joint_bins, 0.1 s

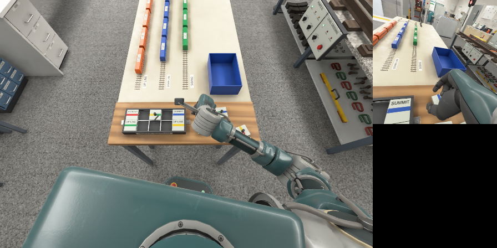R joints 28 29 -67 120 -5 -82 96, 451 32 92, 18 32 -93, 95 -29 8, 16, tips 15 25 124, 15 69 125, 6 43 74, -10 41 66, -22 39 59. Torso joints 758. Base. Head 11 66. Camera 111 9 676, 40 8 -91, 19 -98 0

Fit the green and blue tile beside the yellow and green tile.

125 137 134 129 132 129 131 43 128 128 128 128 128 128 128 128 128 128 128 128 128 128 128 129 128 128 128 128 128
